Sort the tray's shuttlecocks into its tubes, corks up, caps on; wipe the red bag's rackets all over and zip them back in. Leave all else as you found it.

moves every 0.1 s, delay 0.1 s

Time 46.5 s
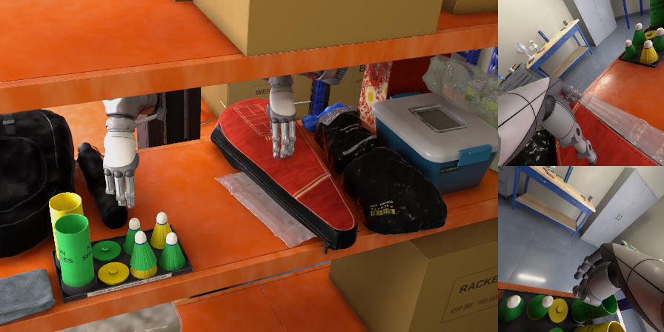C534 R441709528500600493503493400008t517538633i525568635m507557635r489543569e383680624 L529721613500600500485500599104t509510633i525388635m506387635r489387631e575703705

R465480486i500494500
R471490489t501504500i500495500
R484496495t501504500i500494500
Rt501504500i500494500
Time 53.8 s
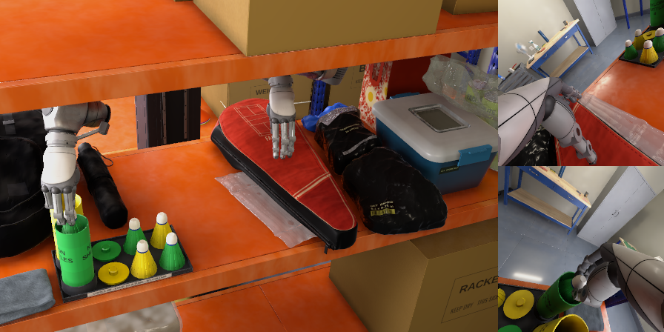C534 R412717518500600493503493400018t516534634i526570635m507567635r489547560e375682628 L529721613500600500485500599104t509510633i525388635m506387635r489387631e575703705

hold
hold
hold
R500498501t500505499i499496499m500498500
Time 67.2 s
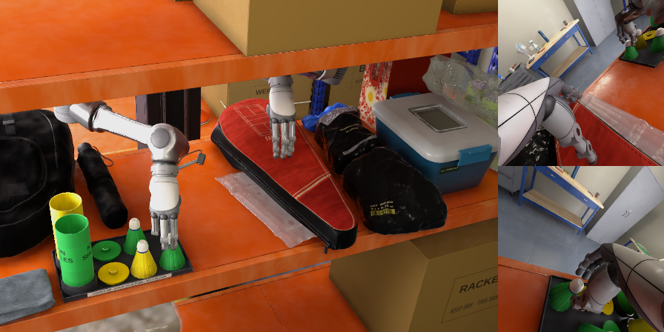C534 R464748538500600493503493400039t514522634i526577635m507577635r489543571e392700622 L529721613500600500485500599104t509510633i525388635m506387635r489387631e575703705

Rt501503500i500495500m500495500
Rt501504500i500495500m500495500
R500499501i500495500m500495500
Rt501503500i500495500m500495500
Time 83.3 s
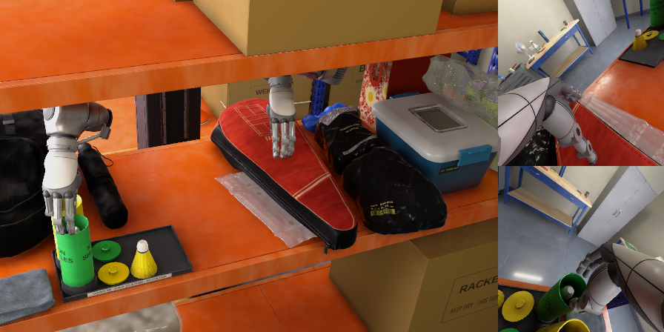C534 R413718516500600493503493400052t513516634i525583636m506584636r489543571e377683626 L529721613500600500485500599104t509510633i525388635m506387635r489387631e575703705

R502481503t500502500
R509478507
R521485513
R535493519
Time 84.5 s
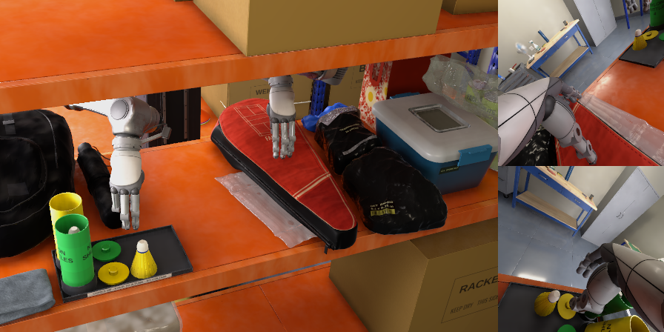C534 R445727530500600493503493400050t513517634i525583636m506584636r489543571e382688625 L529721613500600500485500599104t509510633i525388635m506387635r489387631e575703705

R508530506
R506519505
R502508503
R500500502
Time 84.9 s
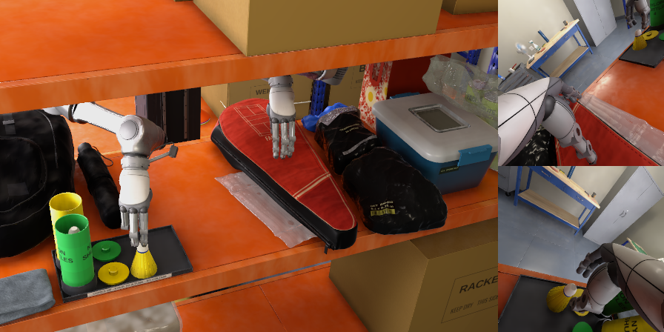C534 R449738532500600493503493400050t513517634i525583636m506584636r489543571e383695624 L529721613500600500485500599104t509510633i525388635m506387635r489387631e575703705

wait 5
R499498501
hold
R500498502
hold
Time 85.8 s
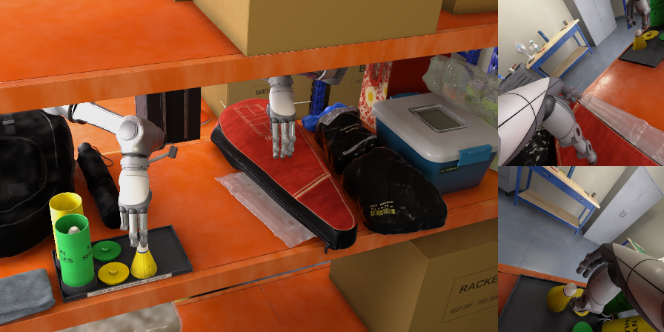C534 R448738532500600493503493400050t513517634i525583636m506584636r489543571e383695624 L529721613500600500485500599104t509510633i525388635m506387635r489387631e575703705

R500500501t500502500i500497500m500498500
R500509500t501505500i500494500m500494500
R500519499t501505500i500494500
R499523498t501505500i500493500m500494500
R500520499t501505500i500493500m500494500e506508499
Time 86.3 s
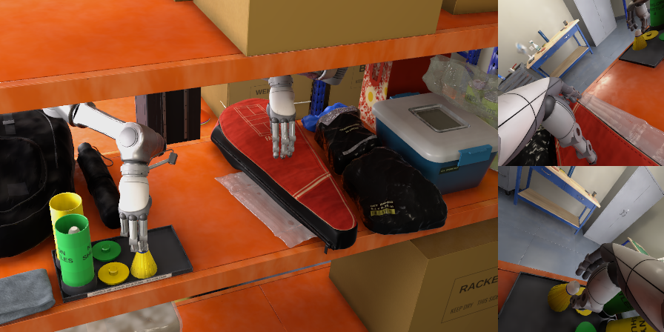C534 R448744531500600493503493400040t514522634i525577636m506579636r489543571e383697625 L529721613500600500485500599104t509510633i525388635m506387635r489387631e575703705

R500511500t501505500i500493500m500494500
Rt501505500i500493500m500494500
Rt501505500i500493500m500494500
Rt501505500i500493500m500494500
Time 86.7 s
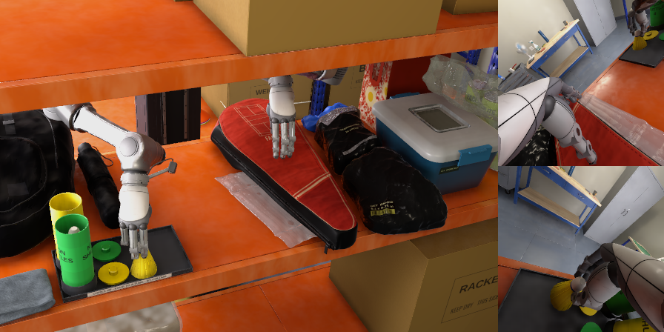C534 R448748530500600493503493400026t515528634i525568636m506571636r489543571e384699624 L529721613500600500485500599104t509510633i525388635m506387635r489387631e575703705

Rt500502500m500494500
Rt500500499i500498499m500494500
R500499502m500494500
Rm500494500
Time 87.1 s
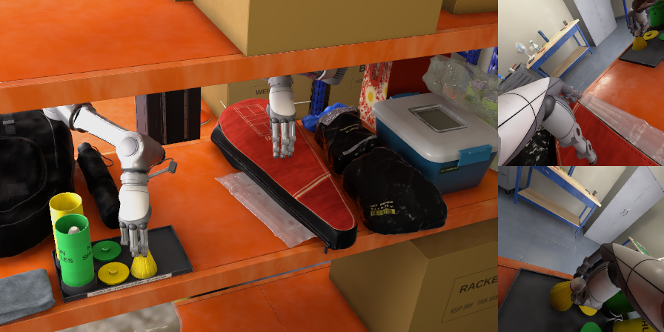C534 R448748530500600493503493400021t515527634i526566636m506564636r489543571e384699624 L529721613500600500485500599104t509510633i525388635m506387635r489387631e575703705

Rm500494499
R500496502t501505499i500497499m500499498
R500486502t501511499i499495499m500498498r500500498
R500474501t501513498i499494498m500498498r500500497
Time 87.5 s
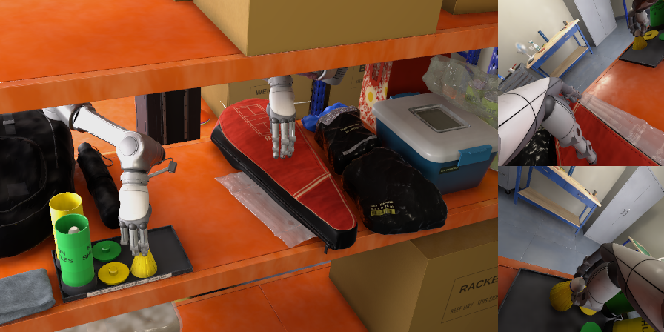C534 R448748531500600493503493400019t515527634i526565636m506560635r489543571e384699625 L529721613500600500485500599104t509510633i525388635m506387635r489387631e575703705

R500462501t501511498m500496498r500500497
R500455502t501511497i499492497m500495498r500500497
R497453503t501510498i499492498r500500497
R492453503t501510498r500500497
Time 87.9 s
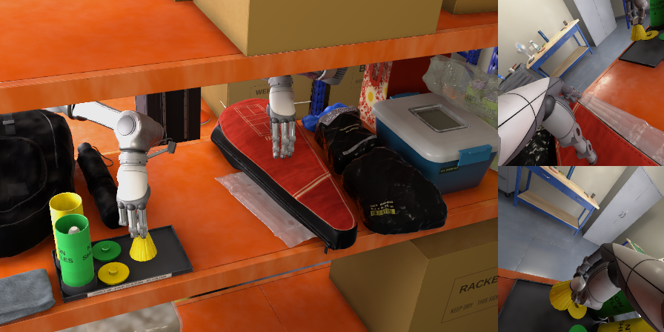C534 R448732531500600493503493400017t515529634i526565636m507560635r489543567e383693624 L529721613500600500485500599104t509510633i525388635m506387635r489387631e575703705

R483454503t501511498r500501497
R474456504t501511498r500501497e487477505
R468459505t501511497m500497499r500501497
R465461505t501511497
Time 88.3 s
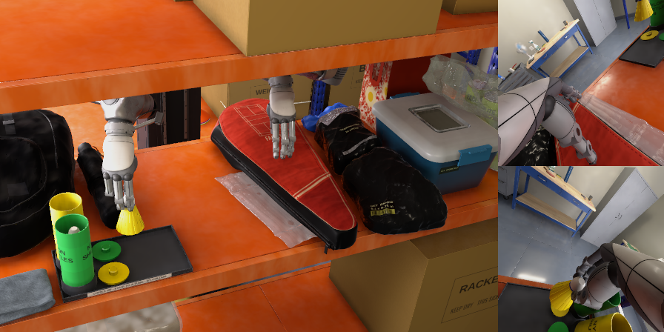C534 R439714532500600493503493400017t515529635i527564636m507560635r489544563e379684626 L529721613500600500485500599104t509510633i525388635m506387635r489387631e575703705

R463467505t501512497r500501498
R462473505
R463483505
R464491505t501511497i498492497r500501499
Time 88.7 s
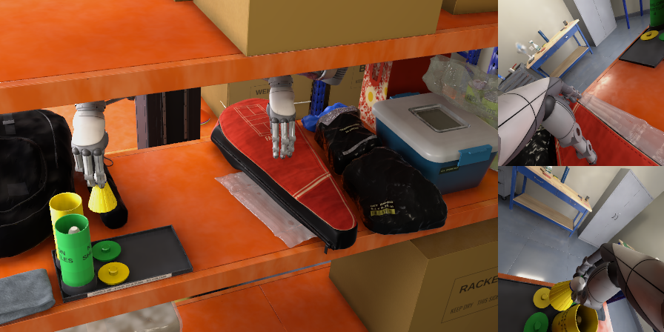C534 R424701534501600493503493400017t515529634i527565636m507560635r489545561e370676631 L529721613500600500485500599104t509510633i525388635m506387635r489387631e575703705

R465497505
R466500505
R471501505
R478501504
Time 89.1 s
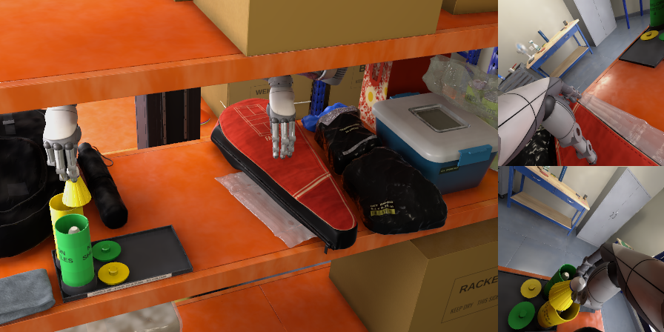C534 R409701536501600493503493400017t515529634i526564636m507560635r489546560e360674637 L529721613500600500485500599104t509510633i525388635m506387635r489387631e575703705

R488500503
R496498502
R500498502
hold
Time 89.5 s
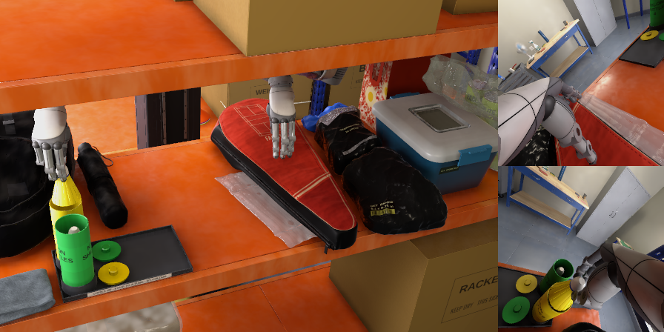C534 R404701536500600493503493400017t515529634i526564636m507560635r489546560e356673640 L529721613500600500485500599104t509510633i525388635m506387635r489387631e575703705

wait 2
R499502501
R498507500e501501499
R498511500
R499513501
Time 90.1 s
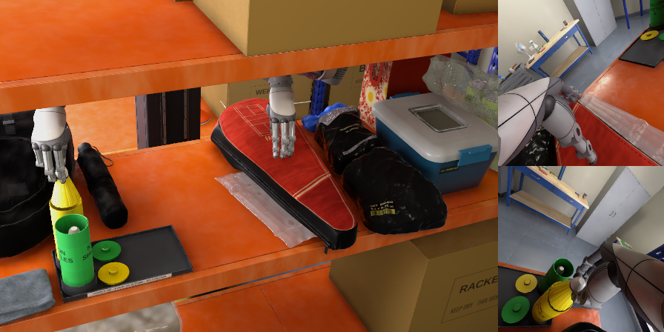C534 R404703536500600493503493400017t515529634i526564636m507560635r489546560e356673640 L529721613500600500485500599104t509510633i525388635m506387635r489387631e575703705

R500522502
R501528502
R500528502
R500521502
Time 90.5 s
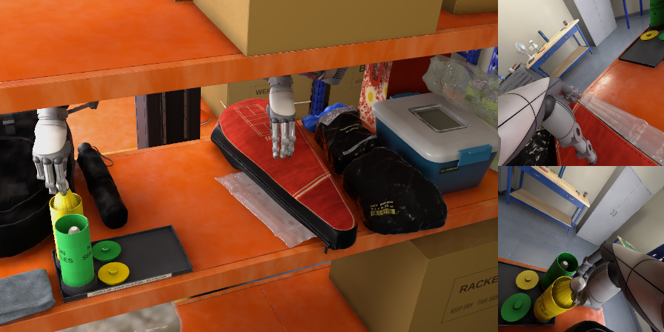C534 R404712536500600493503493400017t515529634i526564636m507560635r489546560e355675641 L529721613500600500485500599104t509510633i525388635m506387635r489387631e575703705

R501511502
hold
hold
R500498502
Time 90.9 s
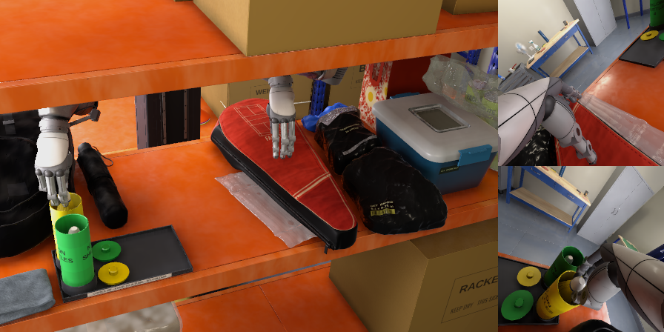C534 R404718536500600493503493400017t515529634i526564636m507560635r489546560e354677641 L529721613500600500485500599104t509510633i525388635m506387635r489387631e575703705

Rt501509498i498494498m500498499
Rt500503500i499498500m500499500
Rt500499500i500501500m500501500
hold
Rt500499500m500501500
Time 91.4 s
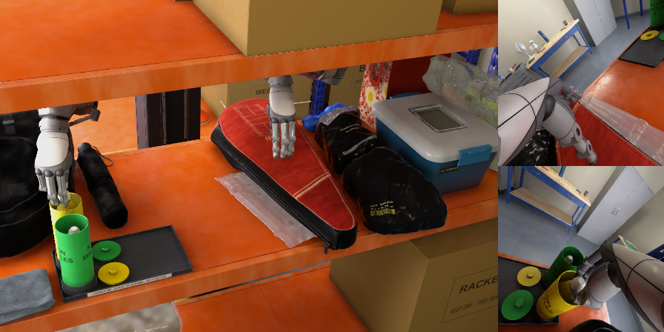C534 R404718536500600493503493400019t515528634i526566636m507560636r489546560e354677641 L529721613500600500485500599104t509510633i525388635m506387635r489387631e575703705

Ri500501500m500501500
Rt500497500i500503500m500504500
Rt499495500i500508500m500509500r500499503
Rt499492500i500511500m500515500r500498506
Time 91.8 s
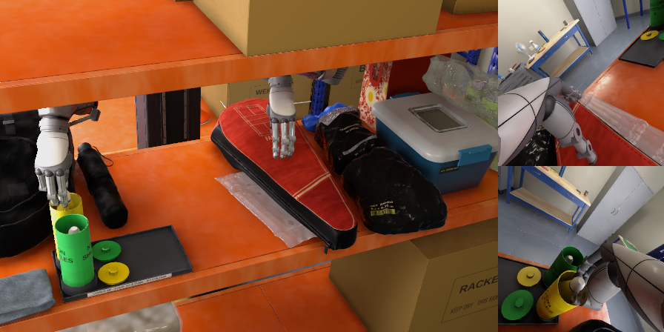C534 R404718536500600493503493400022t515527634i526567636m507562635r489546560e354677641 L529721613500600500485500599104t509510633i525388635m506387635r489387631e575703705

Rt499495500r500498508
Rt500499500m500508500r500498507
Rr500499505
Rt500502500i499500500m500501500
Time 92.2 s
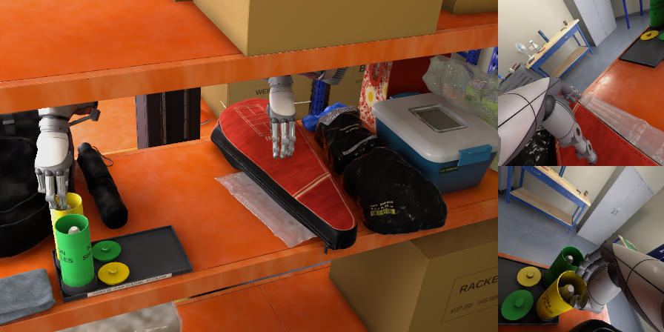C534 R404718536500600493503493400041t514520634i526578636m507577635r489544568e354677641 L529721613500600500485500599104t509510633i525388635m506387635r489387631e575703705

Rt500502500
R500497502t500502500r500500501
R501487502
R504477503t500501500
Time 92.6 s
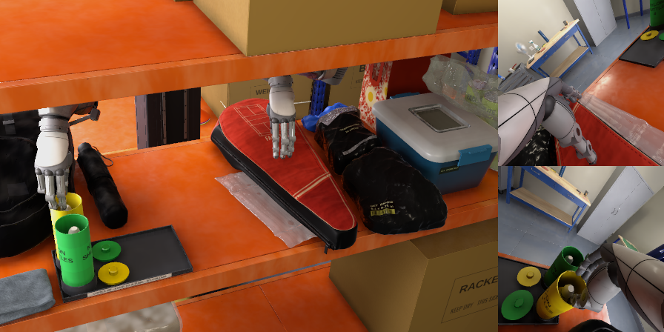C534 R404717536500600493503493400039t514523634i525578636m507578635r489543571e354677641 L529721613500600500485500599104t509510633i525388635m506387635r489387631e575703705

R514478508500500502500
R527486514501500503500
R540493519501500504500
R545498522501500505500e522503485
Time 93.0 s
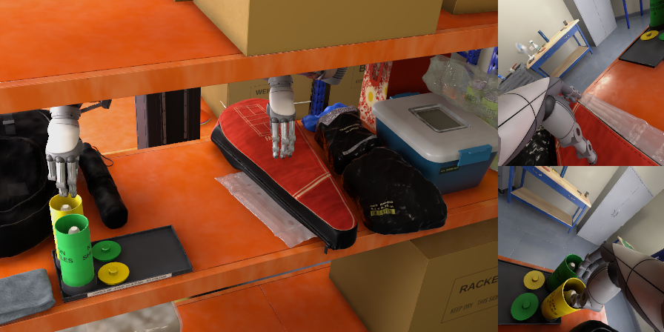C534 R411710539498600494503494400038t514523634i525578636m507578635r489543571e357676639 L529721613500600500485500599104t509510633i525388635m506387635r489387631e575703705

R542507521501500505500
R533516517500500504500
R517532510
R505545504
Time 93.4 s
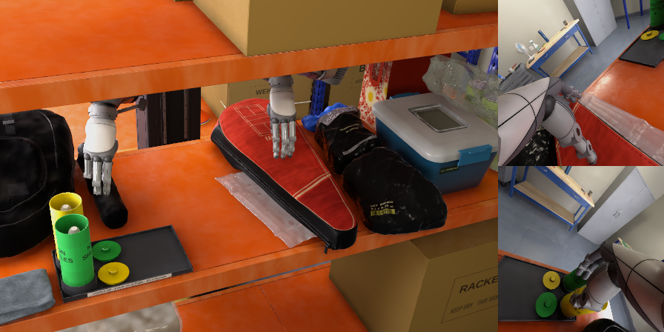C534 R428715546491599494503494400038t514523634i525578636m507578635r489543571e363678634 L529721613500600500485500599104t509510633i525388635m506387635r489387631e575703705

R498552501
R497552500
R495550499
R493546499e500519500
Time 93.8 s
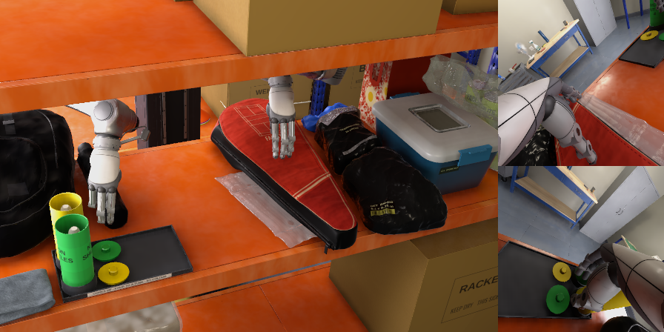C534 R427737546491599495503495400038t514523634i525578636m507578635r489543571e363686634 L528721613500600500485500599104t509510633i525388635m506387635r489387631e575703705

R492536499e501513499
R492524498
R495512499
hold
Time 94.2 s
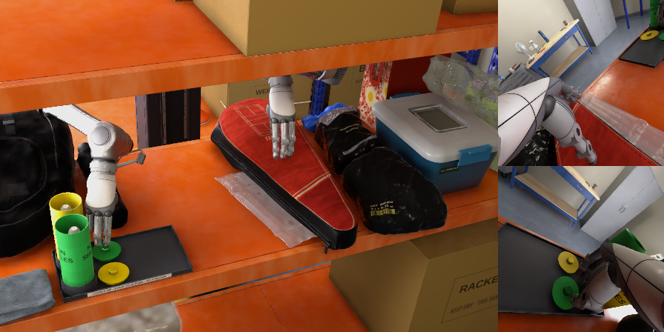C534 R424752545491599495503495400038t514523634i525578636m507578635r489543571e362692635 L529721613500600500485500599104t509510633i525388635m506387635r489387631e575703705

hold
R500498502
R500500502t500502500i500497500m500498500
R500509501t501505500i500493500m500495500
R500519501t501505500m500495500
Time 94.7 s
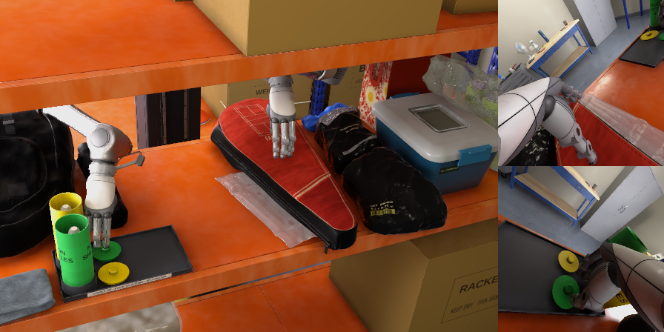C534 R423752545491599494503495400036t514524634i525576636m507577635r489543571e361693635 L529721613500600500485500599104t509510633i525388635m506387635r489387631e575703705

R500523501t501505500i500493500m500495500
R500519502t501505500i500493500m500495500
R500511502t501504500i500493500m500495500
Rt501504500i500493499m500495500
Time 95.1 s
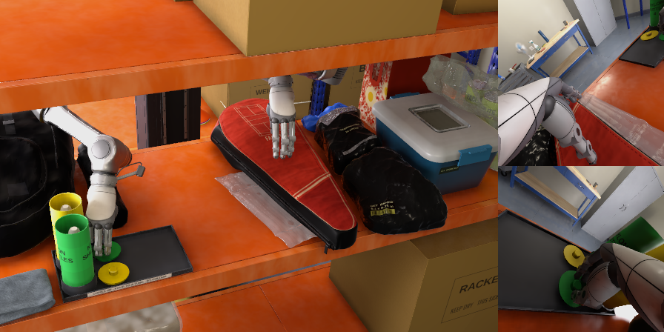C534 R423760545492599494503495400022t515530634i525567636m507570635r489543571e362697635 L529721613500600500485500599104t509510633i525388635m506387635r489387631e575703705

Rt501504500i500498499m500495500
Rt501505500m500495500
Rm500495500
Rt501506500m500497500
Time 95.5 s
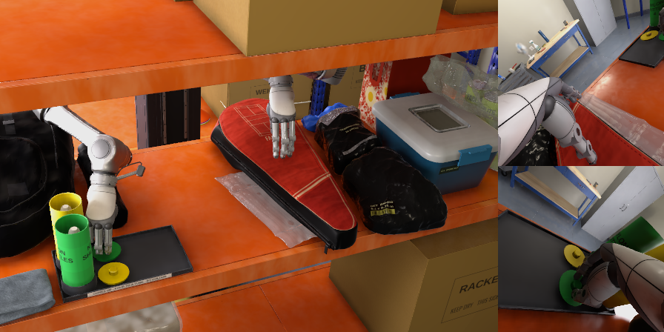C534 R423760545492600495503495400017t515532635i526566636m507564636r489543571e362697634 L529721613500600500485500599104t509510633i525388635m506387635r489387631e575703705

Rt501507500m500500499
R500505501m500500499
R500496501t501507498i499497499m500495498
R500485501t501512496i499493498m499491497r500501498
R501468501t502517494i498489497m499489496r500500497
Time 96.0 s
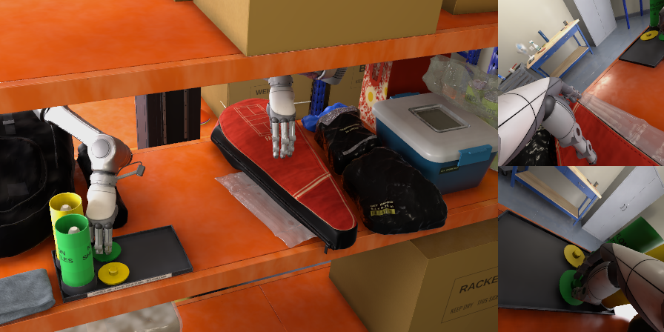C534 R423760545491600495503496400015t516534635i526567636m507565636r489543571e362697634 L529721613500600500485500599104t509510633i525388635m506387635r489387631e575703705

R501455503t502519494r500500497
R502446504t502519494r500500497
R502442503t502519494r500500497e504476498 Le498500498
R503441502t502519494r500500497e506475497
